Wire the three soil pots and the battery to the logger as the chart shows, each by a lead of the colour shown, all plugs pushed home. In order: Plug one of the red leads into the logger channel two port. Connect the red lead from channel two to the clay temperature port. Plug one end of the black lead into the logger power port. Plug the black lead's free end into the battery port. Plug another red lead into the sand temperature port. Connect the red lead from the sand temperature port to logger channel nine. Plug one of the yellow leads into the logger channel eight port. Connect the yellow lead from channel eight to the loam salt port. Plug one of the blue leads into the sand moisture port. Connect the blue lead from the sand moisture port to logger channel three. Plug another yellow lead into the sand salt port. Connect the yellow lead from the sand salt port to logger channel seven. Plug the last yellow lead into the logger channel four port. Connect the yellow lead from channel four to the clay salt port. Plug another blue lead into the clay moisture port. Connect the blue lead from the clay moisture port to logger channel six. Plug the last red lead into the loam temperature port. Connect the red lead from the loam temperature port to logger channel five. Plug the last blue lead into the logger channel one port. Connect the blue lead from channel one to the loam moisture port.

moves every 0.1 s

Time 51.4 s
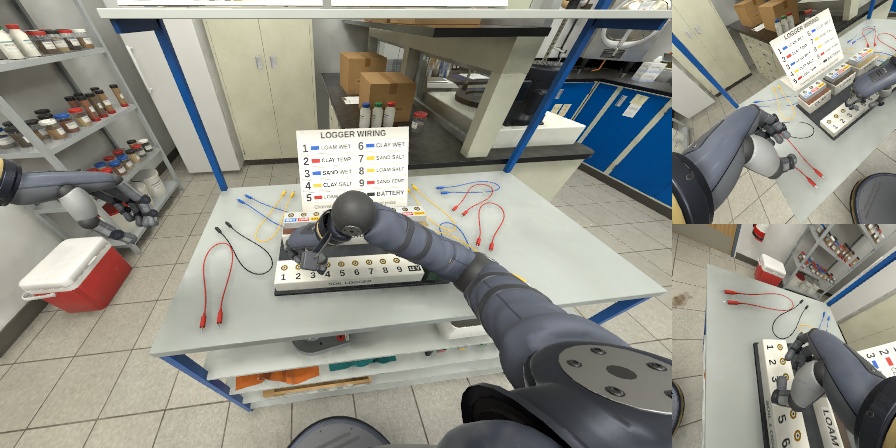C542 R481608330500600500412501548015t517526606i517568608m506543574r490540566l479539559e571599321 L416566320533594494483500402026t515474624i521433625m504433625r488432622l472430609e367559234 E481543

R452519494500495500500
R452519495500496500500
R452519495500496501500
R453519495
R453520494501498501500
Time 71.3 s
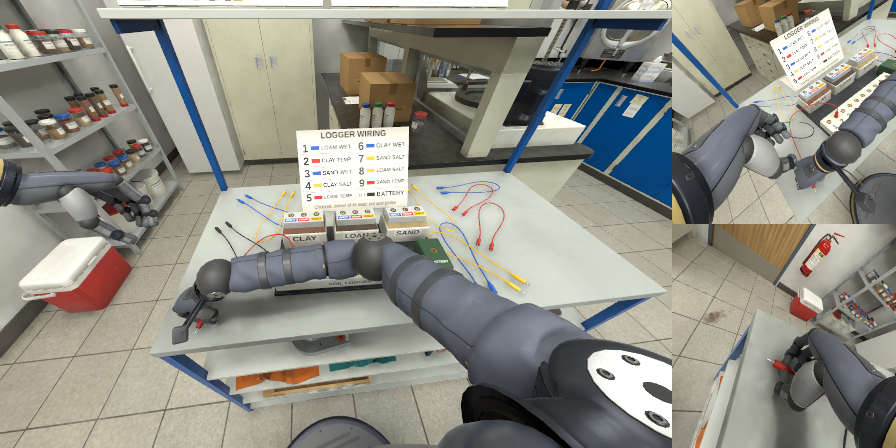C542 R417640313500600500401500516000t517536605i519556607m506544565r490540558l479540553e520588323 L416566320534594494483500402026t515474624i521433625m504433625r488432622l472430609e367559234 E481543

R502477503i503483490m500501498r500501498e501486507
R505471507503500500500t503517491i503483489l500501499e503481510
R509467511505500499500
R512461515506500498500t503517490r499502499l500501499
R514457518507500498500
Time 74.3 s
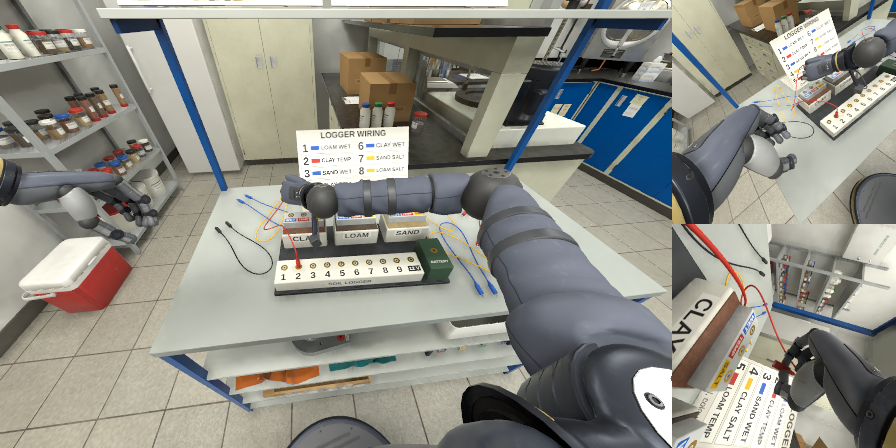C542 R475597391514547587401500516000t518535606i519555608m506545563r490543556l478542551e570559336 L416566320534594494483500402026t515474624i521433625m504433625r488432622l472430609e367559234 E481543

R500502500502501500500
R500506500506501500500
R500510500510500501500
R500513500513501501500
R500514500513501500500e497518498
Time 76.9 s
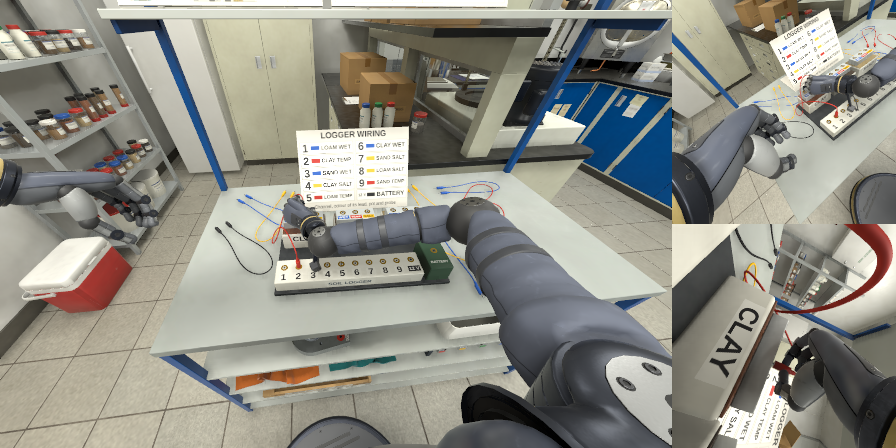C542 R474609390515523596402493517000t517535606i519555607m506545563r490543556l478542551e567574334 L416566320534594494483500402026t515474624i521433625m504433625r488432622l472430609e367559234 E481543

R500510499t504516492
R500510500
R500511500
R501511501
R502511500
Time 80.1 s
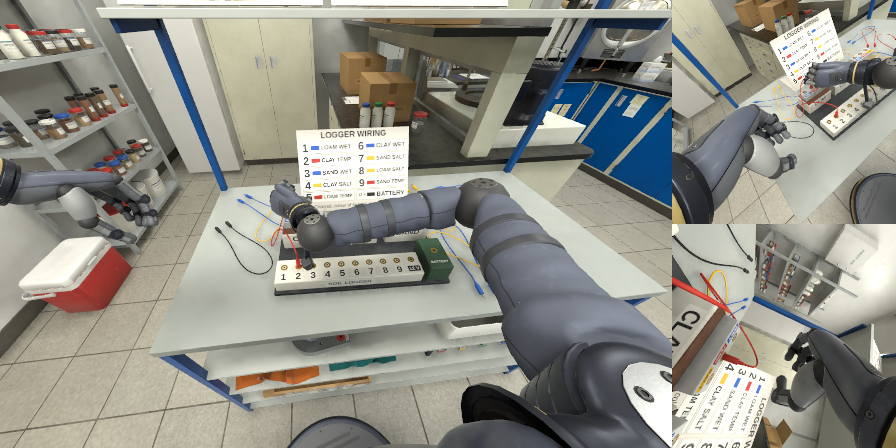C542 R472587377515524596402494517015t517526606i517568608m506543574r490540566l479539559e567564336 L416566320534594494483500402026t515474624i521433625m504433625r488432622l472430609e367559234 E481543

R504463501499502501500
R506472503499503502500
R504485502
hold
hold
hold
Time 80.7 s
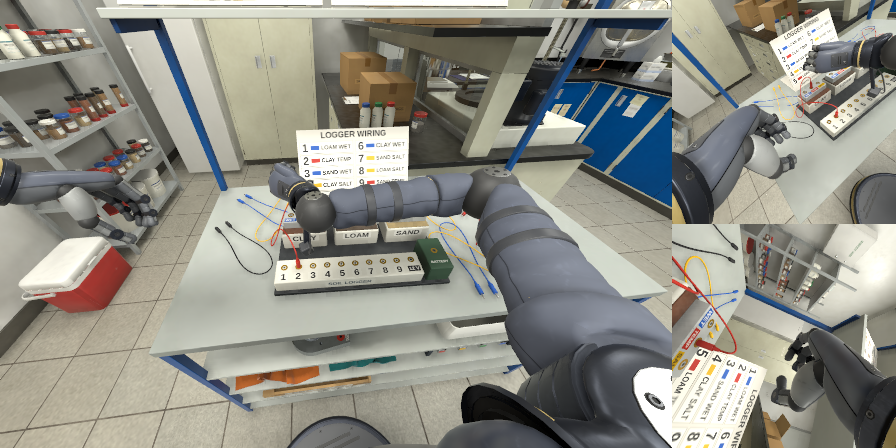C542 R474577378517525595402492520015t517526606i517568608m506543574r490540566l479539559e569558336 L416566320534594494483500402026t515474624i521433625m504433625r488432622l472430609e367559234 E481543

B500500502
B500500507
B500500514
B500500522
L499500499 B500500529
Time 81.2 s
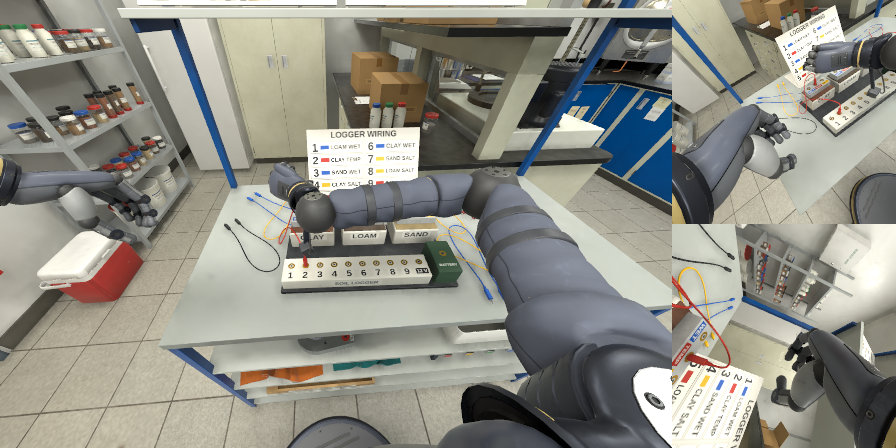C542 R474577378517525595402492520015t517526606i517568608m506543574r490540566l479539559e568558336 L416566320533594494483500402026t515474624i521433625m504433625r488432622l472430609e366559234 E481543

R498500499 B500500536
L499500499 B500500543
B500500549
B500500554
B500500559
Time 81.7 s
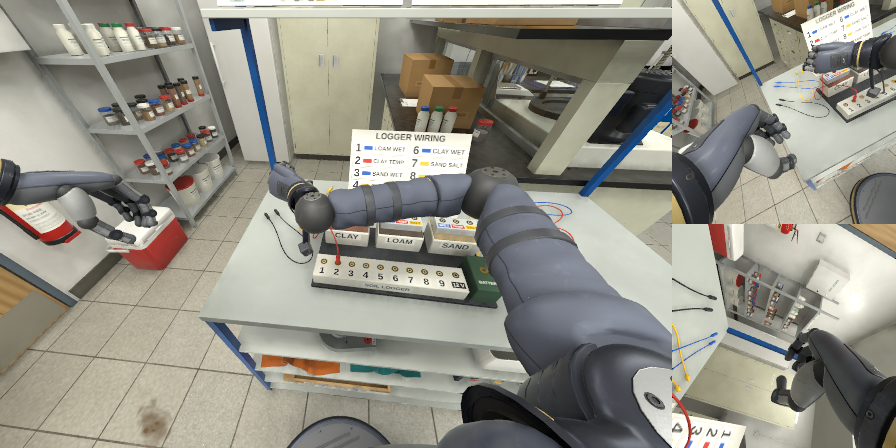C542 R474577378517525595402492520015t517526606i517568608m506543574r490540566l479539559e571558334 L416566319534594494483500402026t515474624i521433625m504433625r488432622l472430609e367559237 E481543

R499499499 B500500565
L499500499 B500500569
B500500573
B500500575
B500500578
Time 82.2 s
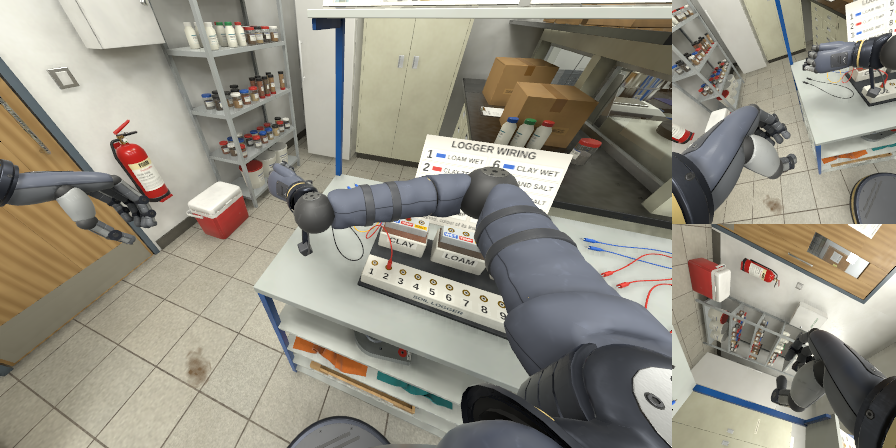C542 R473577378517525595402492520015t517526606i517568608m506543574r490540566l479539559e572558334 L416566319534594494483500402026t515474624i521433625m504433625r488432622l472430609e367559238 E481543

R500500500 B500500580
B500500581
B500500582
B500500582
B500500581
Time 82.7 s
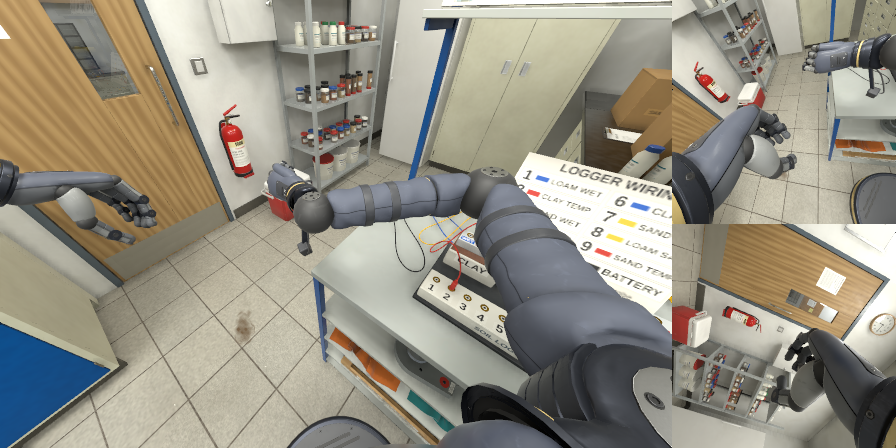C542 R473577378517525595402492520015t517526606i517568608m506543574r490540566l479539559e572558334 L416566319534594494483500402026t515474624i521433625m504433625r488432622l472430609e367559238 E481543

B500500579
B500500576
B500500573
B500500570
B500500567
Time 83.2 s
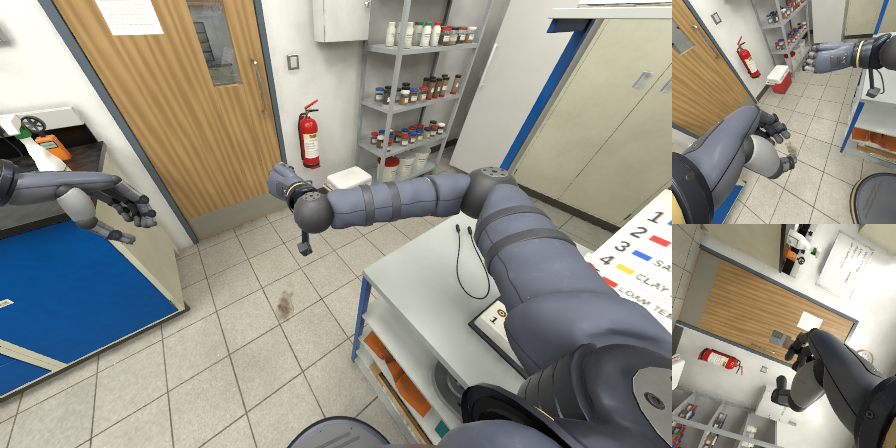C542 R473577378517525595402492520015t517526606i517568608m506543574r490540566l479539559e571558334 L416566319534594494483500402026t515474624i521433625m504433625r488432622l472430609e367559237 E481543

B500500562
B500500556
R502500500 B500500550
B500500544
L502499500 B500500538
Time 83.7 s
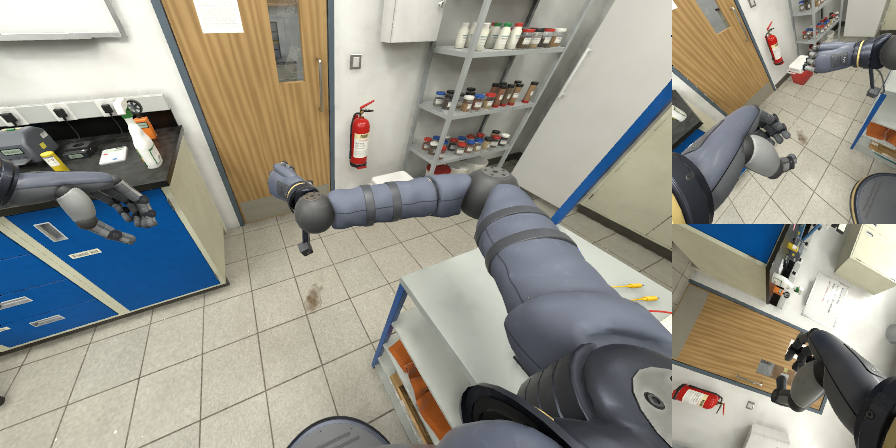C542 R474577378517525595402492520015t517526606i517568608m506543574r490540566l479539559e568558336 L416566319534594494483500402026t515474624i521433625m504433625r488432622l472430609e367559234 E481543

B500500531
L501500501 B500500524
R501500500 B500500517
R502500500 L501500501 B500500509
B502500503
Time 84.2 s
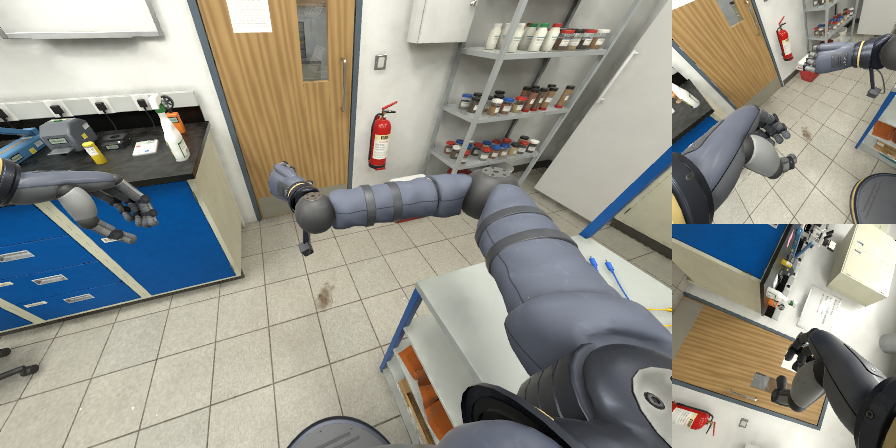C542 R474577378517525595402492520015t517526606i517568608m506543574r490540566l479539559e569558336 L416566320534594494483500402026t515474624i521433625m504433625r488432622l472430609e367559234 E481543

B509500500
B520500499
B532500499
R498503505499500500500 B542500500
L499502504 B551500500
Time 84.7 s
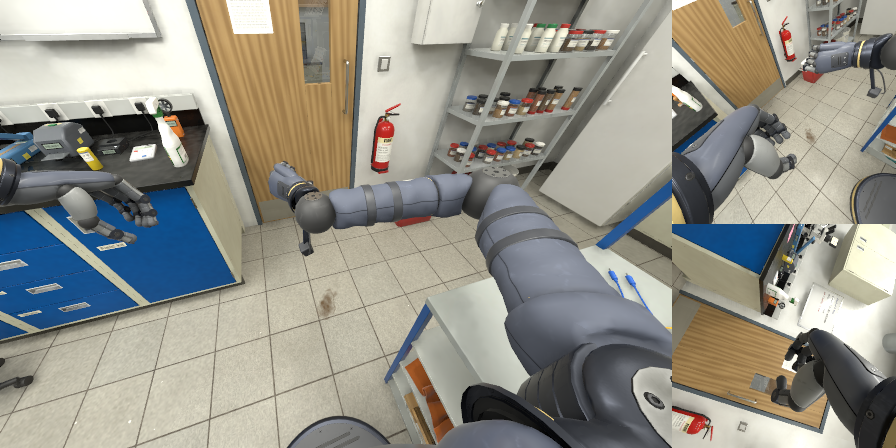C542 R474577378517525595402492520015t517526606i517568608m506543574r490540566l479539559e570559333 L416566320534594494483500401026t515474624i521433625m504433625r488432622l472430609e367559232 E481543

B557500500
B561500501
B563500501
B562500500
B559500500
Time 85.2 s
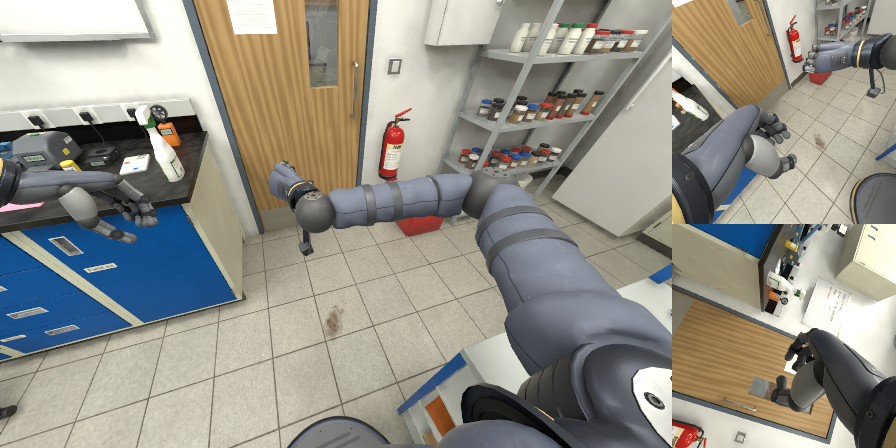C542 R474577378517526595402492520015t517526606i517568608m506543574r490540566l479539559e569558336 L416566320534594494483500402026t515474624i521433625m504433625r488432622l472430609e367559234 E481543

B554500500
B547500500
B537500500
B526500500
B514500500
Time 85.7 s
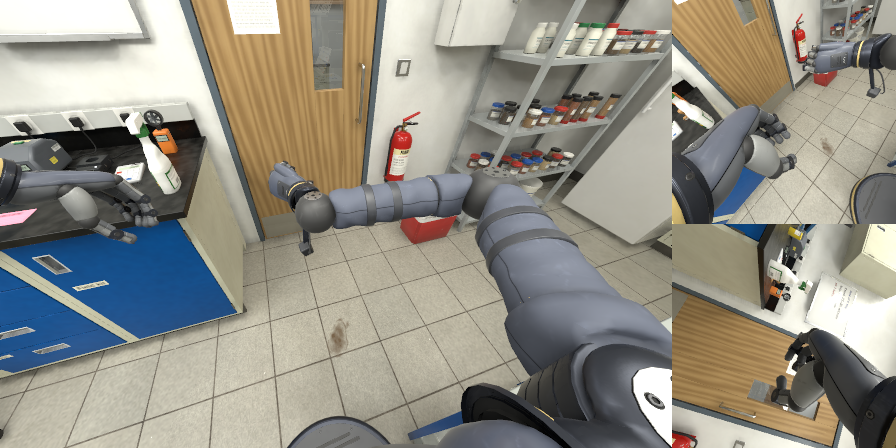C542 R474578378517526595402492520015t517526606i517568608m506543574r490540566l479539559e569558334 L416566319534594494483500402026t515474624i521433625m504433625r488432622l472430609e367558232 E481543

B504500499
B500500493
B499500484
R501500501 B500500474
R502501503 L501501503 B500500465
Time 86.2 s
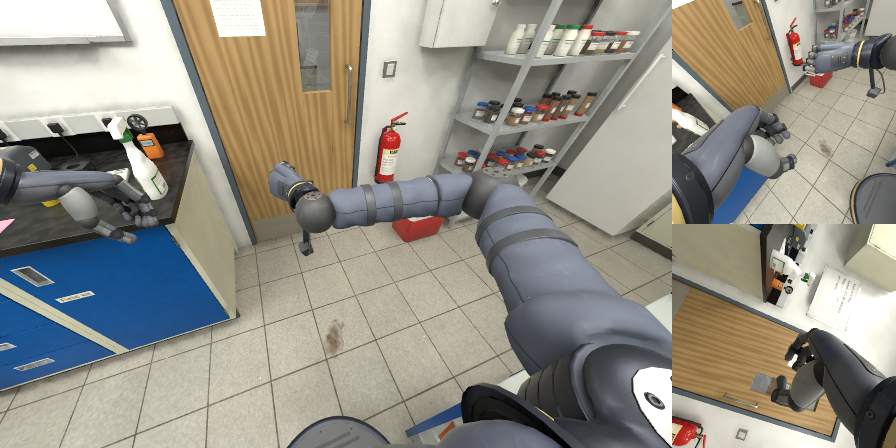C542 R474577378517525595402492520015t517526606i517568608m506543574r490540566l479539559e567558337 L416566320534594494483500402026t515474624i521433625m504433625r488432622l472430609e367559232 E481543

B500500457
B500500450
L502499499 B500500444
B500500438
R501500500 B500500432
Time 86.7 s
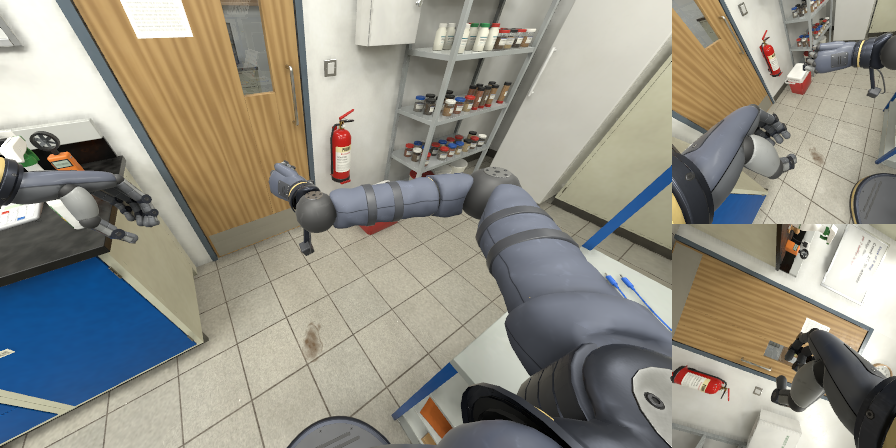C542 R474577378517525595402492520015t517526606i517568608m506543574r490540566l479539559e569558336 L417566320534594494483500402026t515474624i521433625m504433625r488432622l472430609e367559235 E481543

B500500428
R502500500 B500500425
Re500497500 B500500422
B500500421
B500500421
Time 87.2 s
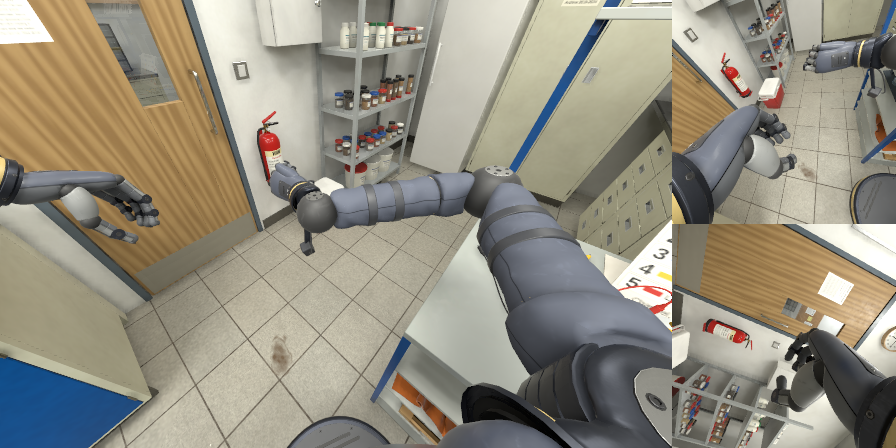C542 R475577378517525595402492520015t517526606i517568608m506543574r490540566l479539559e566558338 L417566320534594494483500402026t515474624i521433625m504433625r488432622l472430609e366559230 E481543

B500500421
B500500422
B500500426
B500500430
B500500434
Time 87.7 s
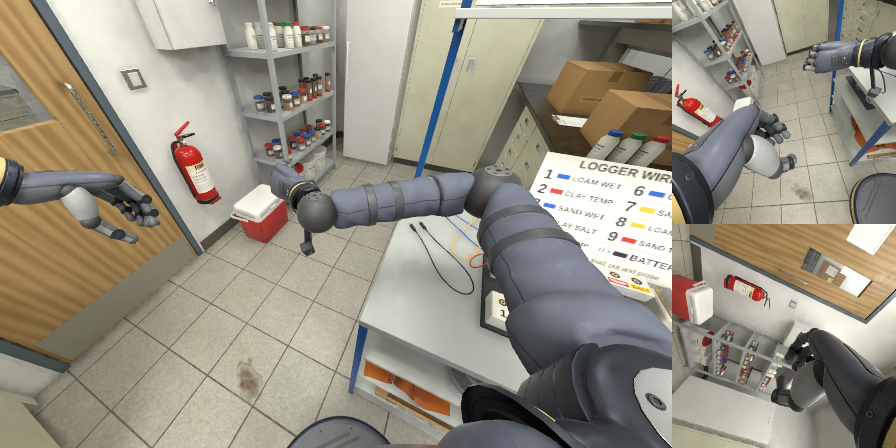C542 R475577378517526595402492520015t517526606i517568608m506543574r490540566l479539559e566558337 L417566320534594494483500402026t515474624i521433625m504433625r488432622l472430609e366559231 E481543

B500500439
B500500446
B500500454
R499500500 B500500461
L499500499 B500500469
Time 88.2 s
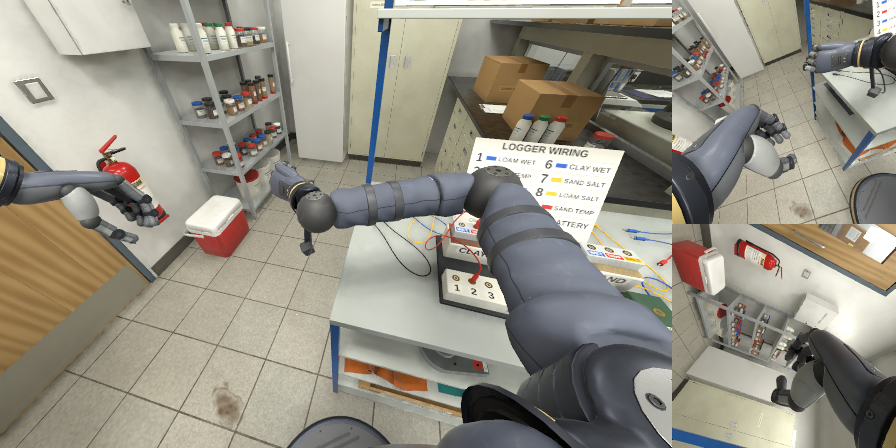C542 R474577378517526595402492520015t517526606i517568608m506543574r490540566l479539559e568558336 L417566320533594494483500402026t515474624i521433625m504433625r488432622l472430609e366559233 E481543

R498499499 B500500478
L499500499 B500500487
L498500499
R499500499
hold
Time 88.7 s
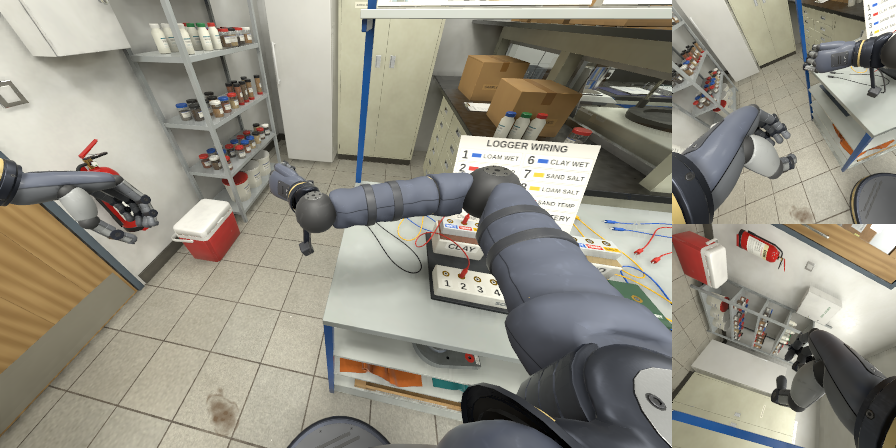C542 R474577378517526595402492520015t517526606i517568608m506543574r490540566l479539559e569558336 L416566320534594494483500402026t515474624i521433625m504433625r488432622l472430609e367559234 E481543

hold
hold
hold
E490500
E464499
E434498
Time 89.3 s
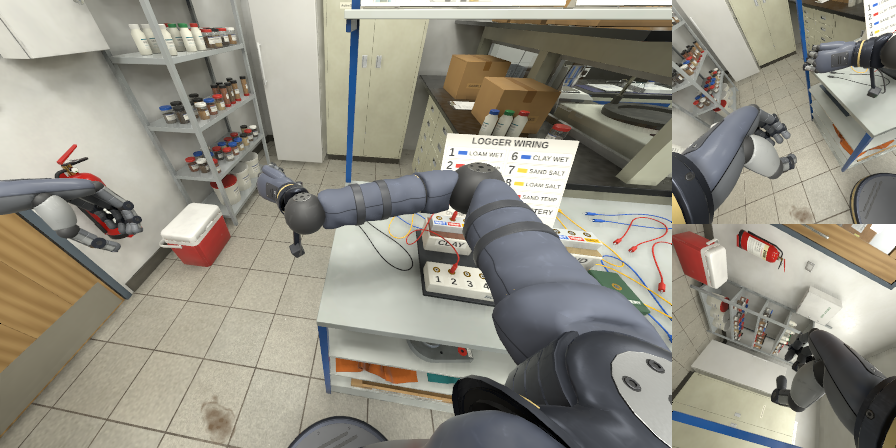C542 R462577375509526596401492512015t517526606i517568608m506543574r490540566l479539559e560558341 L409566312534594497491500400026t515474624i521433625m504433625r488432622l472430609e367559223 E476543

E412497
E411497
E432498
hold
hold
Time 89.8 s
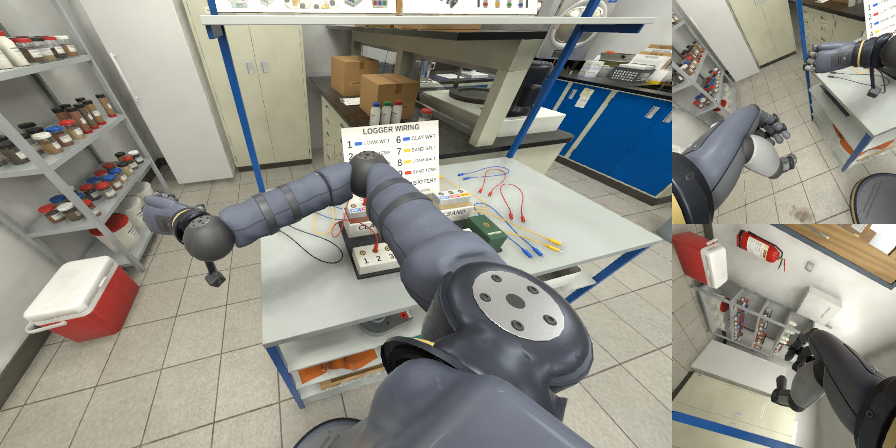C541 R412577351473526593404492475015t517526606i517568608m506543574r490540566l479539559e515558354 L386566273533594510528500404026t515474624i521433625m504433625r488432622l472430609e379559174 E455542

hold
hold
hold
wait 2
R503503504497503502500
R507507509494507504500
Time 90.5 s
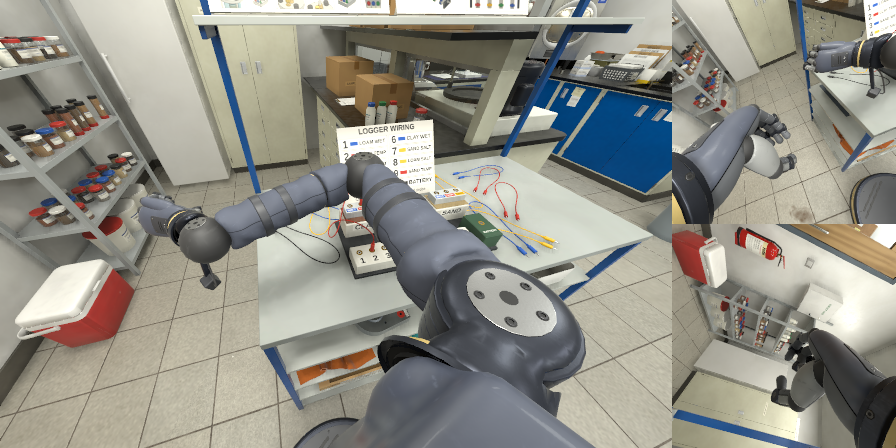C541 R412579351475528593403489477015t517526606i517568608m506543574r490540566l479539559e514559355 L385566271533594510529500404026t515474624i521433625m504433625r488432622l472430609e380559173 E454542

R510510513492510505500
R512511516490512506500
R513512517489513507500
R512512517490513507500
R511511516490513507500
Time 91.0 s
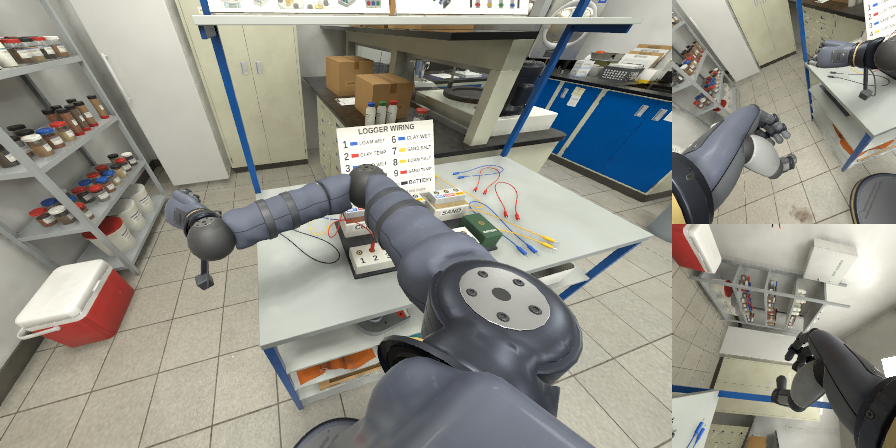C541 R418586360492544589403475503015t517526606i517568608m506543574r490540566l479539559e517565355 L385566271533594510529500404026t515474624i521433625m504433625r488432622l472430609e380559173 E454542

R511511515489512507500e504506500
R511511514489512507500
R511510514489513507500
R510510513490513507500
R509510513490512506500
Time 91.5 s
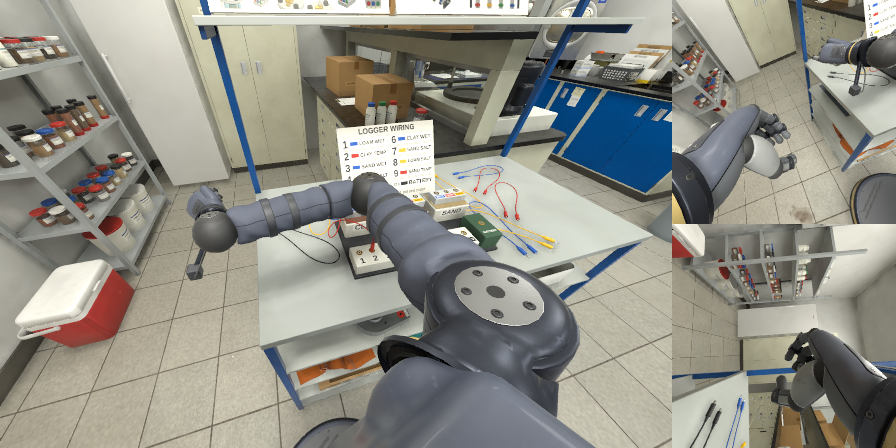C541 R425592367505562578411467532015t517526606i517568608m506543574r490540566l479539559e518570354 L385567271533594510529500404026t515474624i521433625m504433625r488432622l472430609e380559173 E454542

R508509513489512506500
R509509513489513507500
R508508511490513507500
R508508511490513507500
R508508511489512507500
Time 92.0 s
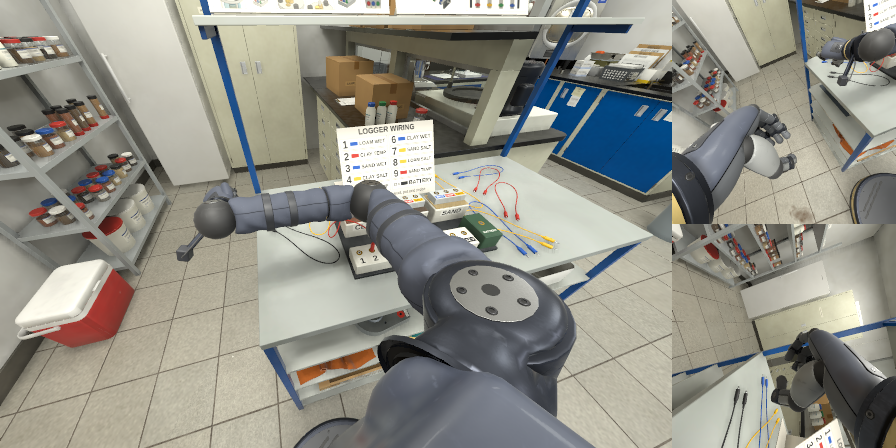C541 R430598374513578561427465559015t517526606i517568608m506543574r490540566l479539559e519574353 L385567271533594510529500404026t515474624i521433625m504433625r488432622l472430609e380559173 E454542

R508509511489512507500e502502500
R508508511489513507500
R508507512489513507500
R508509512490512506500
R509510512490512506500
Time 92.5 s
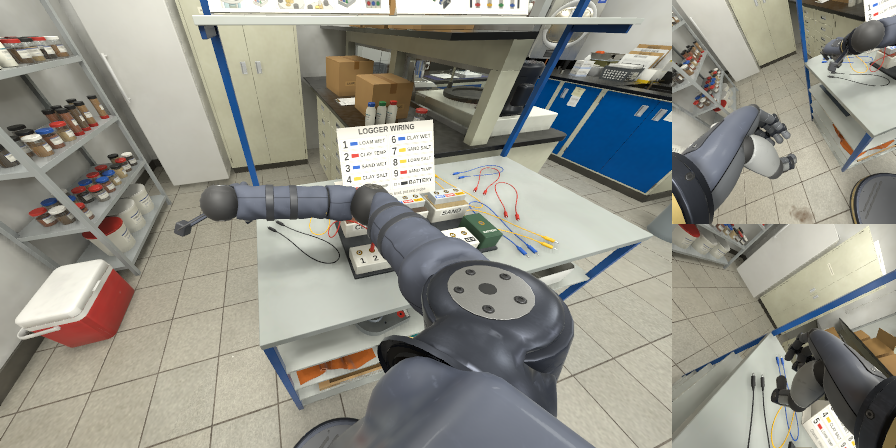C541 R434603379514591540448473581015t517526606i517568608m506543574r490540566l479539559e520576353 L385566271533594510529500404026t515474624i521433625m504433625r488432622l472430609e380559173 E454542

R510510512489512507500
R511511514489513507500
R512513515489513507500
R513515516490512507500
R516520520490512507500
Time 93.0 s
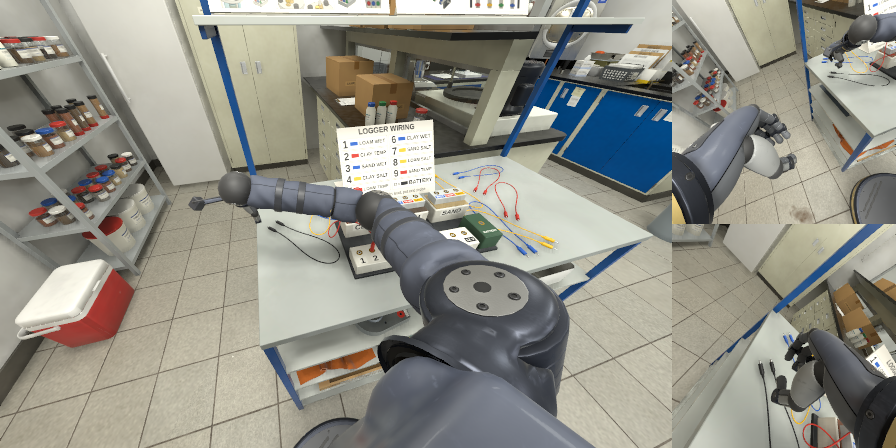C541 R440611387508598517473486595015t517526606i517568608m506543574r490540566l479539559e523580352 L385566271533594510529500404026t515474624i521433625m504433625r488432622l472430609e380559173 E454542

R519525524490512507500
R523530528491511505500
R525532529493508504500e517505500
R521528525495506504500
R517522520497504503500
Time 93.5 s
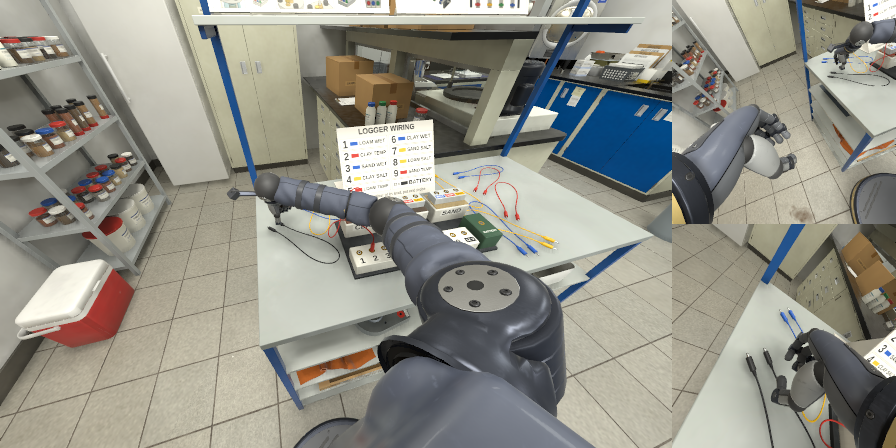C541 R451627401501600501490499599015t517526606i517568608m506543574r490540566l479539559e531584352 L385566271533594510529500404026t515474624i521433625m504433625r488432622l472430609e380559172 E454542

R511514513498502501500
R506508507499501500500
R502503503
R501501501
R501500500
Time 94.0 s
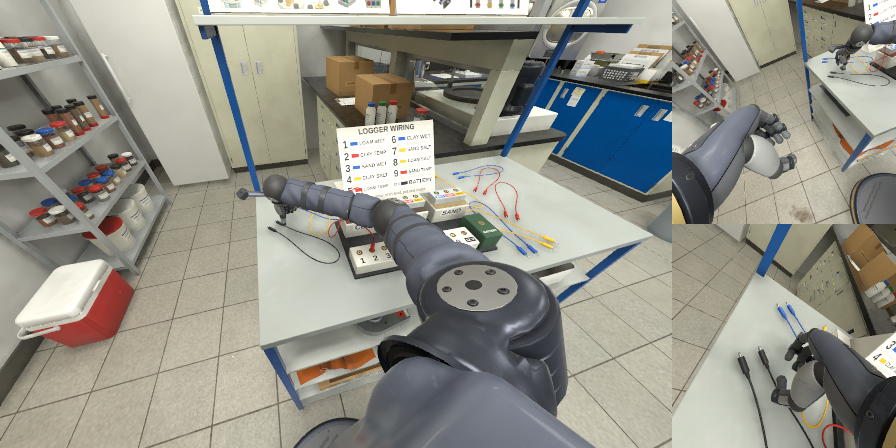C541 R454631404500600500491500600015t517526606i517568608m506543574r490540566l479539559e533585352 L385566271533594510529500404026t515474624i521433625m504433625r488432622l472430609e380559173 E454542

hold
hold
hold
R494506503
R488511507
R486513508
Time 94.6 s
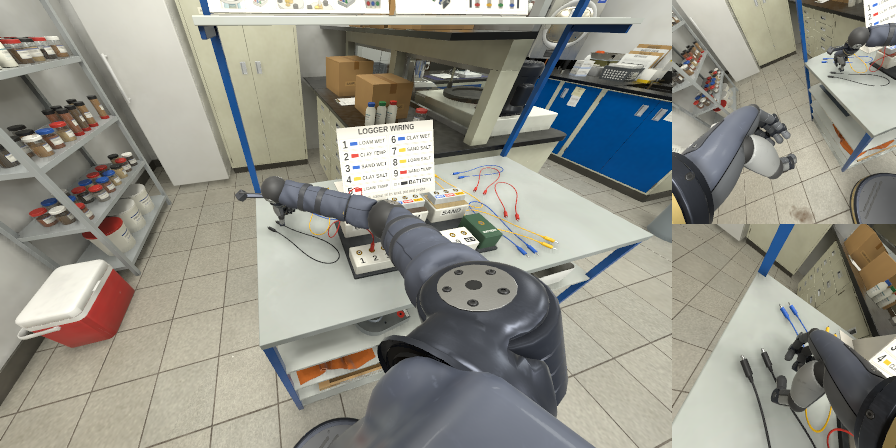C541 R451633406500600500491500600015t517526606i517568608m506543574r490540566l479539559e529586351 L385566271533594510529500404026t515474624i521433625m504433625r488432622l472430609e380559173 E454542

R487514508501501501500
R492514505
R498514501
R501512500500500500500
R501510500
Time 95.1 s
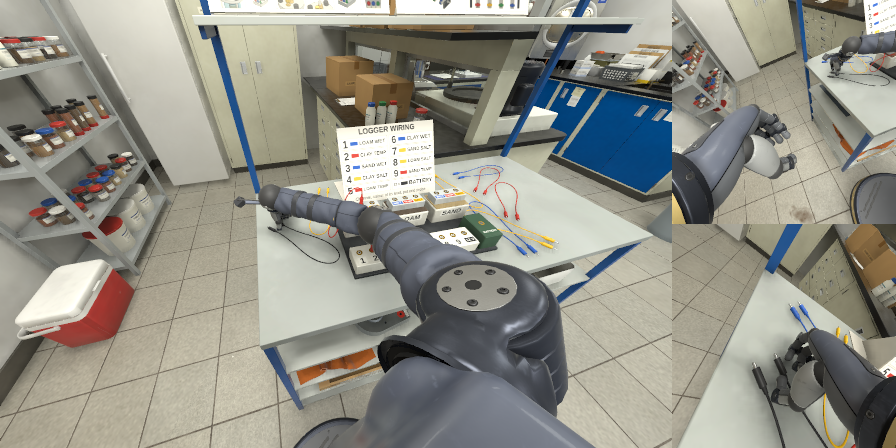C541 R448641408500600500492500600015t517526606i517568608m506543574r490540566l479539559e524589349 L385566271533594510529500404026t515474624i521433625m504433625r488432622l472430609e380559173 E454542

R500507500
R500505499500501500500t500504500i500496500
R500502499500507500500t500505500i500495500
R500502499500514500500
R500502500500517500500i501496501
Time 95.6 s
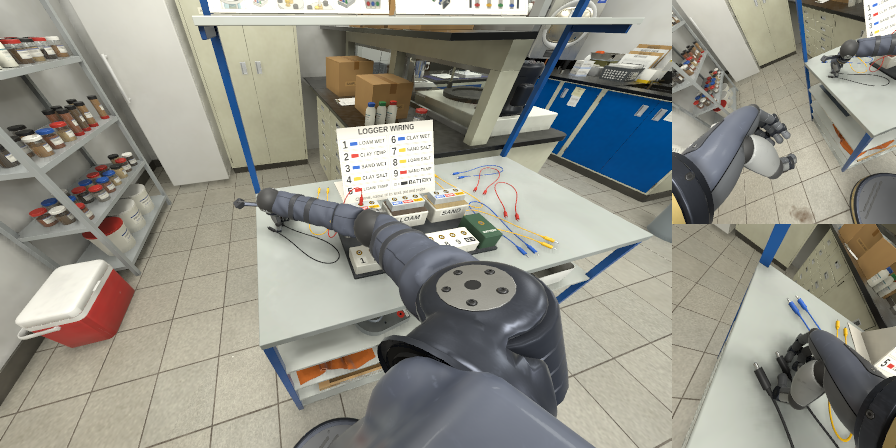C541 R448643408499600500503500600008t517530606i518564607m506543574r490540566l479539559e521590348 L385566271533594510529500404026t515474624i521433625m504433625r488432622l472430609e379559173 E454542

R500501500500517499500t501501500i501496501
R501501499500517499500t501501500i501496501
R501502499500518500500t500502500i500495500
R501502499500518500500t500503500i500495500e480495497
R500502499499517500500t500501500i499500500
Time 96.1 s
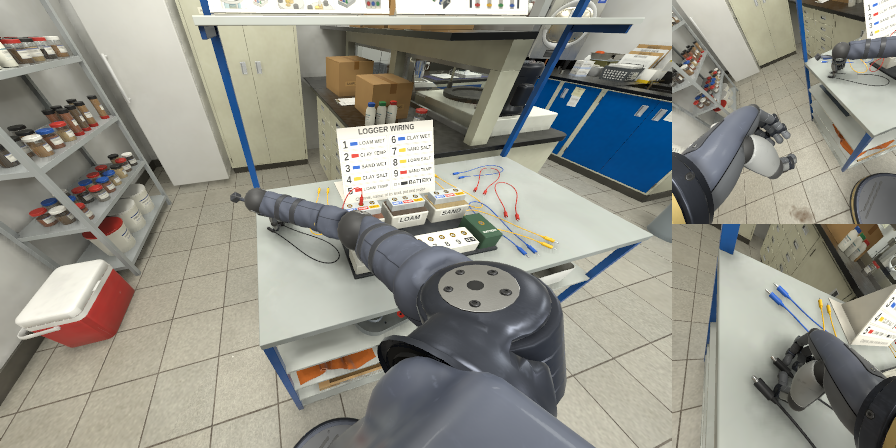C541 R448643408499600501532499595004t517532606i519558607m506543574r490540566l479539559e512589346 L385566271533594510529500404026t515474624i521433625m504433625r488432622l472430609e380559173 E454542

R500502499499517499500t501502498i500498499m500500499
R500502499500517499500t501506496i501495497m500500497r500500497l501500498
R501501499500511500500t501508496i501493497
R501501499t501507497m500500497r500500497l501501497
Rt501508497i501492497m500500497r500500497l501500497
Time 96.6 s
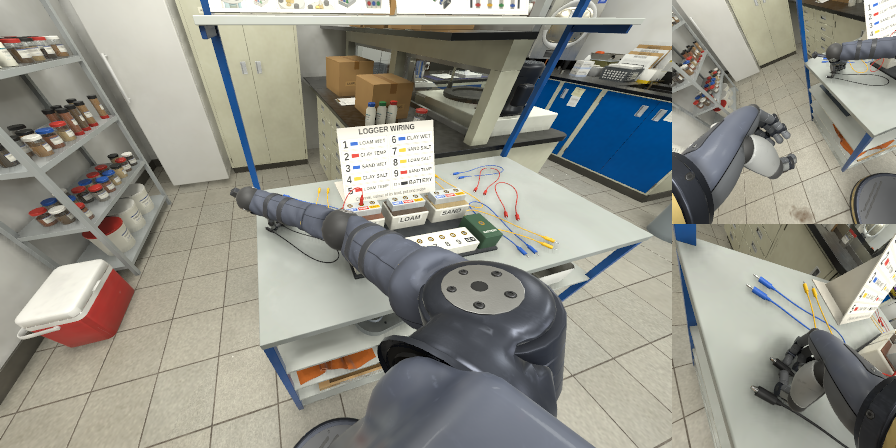C541 R448643407500600500555500584000t517534605i519556606m507543571r490540563l479539557e504587344 L385566271533594510529500404026t515474624i521433625m504433625r488432622l472430609e380559173 E454542

Rm500500497l501500497
Rt501509496m500500497r500500497l500500498
Rm500500497r500500497l500500498
hold
Rm500500497r500501498l500501498
